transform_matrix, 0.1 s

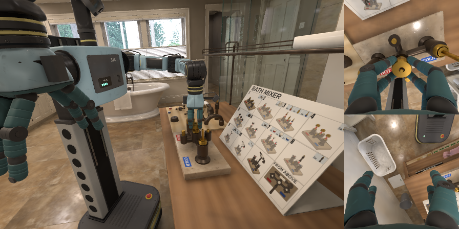R 345 -429 304, 0 0 -100, 0 100 0, 112, tips 19 -66 131, 19 66 131, -19 66 131, -19 -66 131. L 491 11 139, 0 -1 -100, 8 -100 1, 19, tips 19 18 130, 19 -17 130, -19 -18 130, -19 18 131. Base. Camera 586 -578 416, -30 89 -36, 95 29 -7
right matrix: -1.000 -0.001 -0.002 0.345 -0.001 1.000 0.002 -0.429 0.002 0.002 -1.000 0.304; gripper: 0.112; thumb: 0.019 -0.066 0.131; index: 0.019 0.066 0.131; middle: -0.019 0.066 0.131; ring: -0.019 -0.066 0.131
left matrix: 0.997 0.082 0.003 0.491 0.082 -0.997 -0.009 0.011 0.003 0.009 -1.000 0.139; gripper: 0.019; thumb: 0.019 0.018 0.130; index: 0.019 -0.017 0.130; middle: -0.019 -0.018 0.130; ring: -0.019 0.018 0.131
base: 0.000 0.000 0.000

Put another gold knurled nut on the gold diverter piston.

right matrix: -1.000 -0.001 -0.002 0.345 -0.001 1.000 0.001 -0.429 0.002 0.001 -1.000 0.304
left matrix: 0.990 0.143 0.003 0.491 0.143 -0.990 -0.008 0.012 0.002 0.008 -1.000 0.125; gripper: 0.004; thumb: 0.018 0.011 0.128; index: 0.020 -0.001 0.123; middle: -0.018 -0.004 0.125; ring: -0.018 0.000 0.124
